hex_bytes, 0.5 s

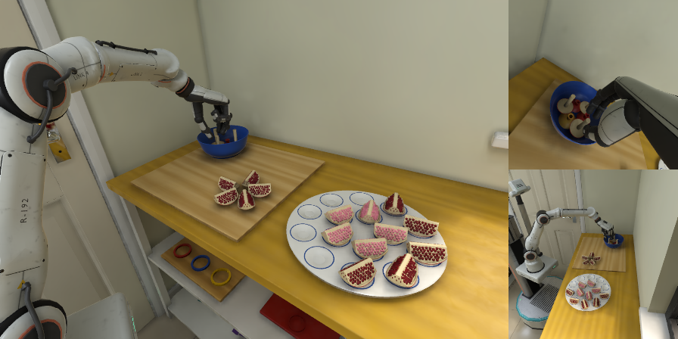R -170 334 914, 6 100 6, 72 -9 69, 26, tips 21 43 177, 33 90 178, 9 90 178, -14 57 90, -30 55 81. Base. Camera 452, -4 48 88, 100 9 0

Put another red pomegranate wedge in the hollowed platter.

80181176F800800800CFB80080080080080080080080080080180082C7FA7FB827800800800
